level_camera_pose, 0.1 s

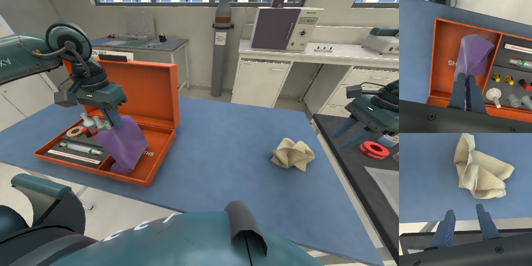R 432 301 285, -17 99 0, 9 1 100, 35. L -250 265 313, 0 100 0, -96 0 26, 5. Base. Head 14 44. Camera 459, 0 69 72, 100 0 0
R608575321483599500509501600035 L437566328500600500404500526005 B500500500 E500500

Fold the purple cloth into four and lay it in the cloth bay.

L439568328500600500404500526000
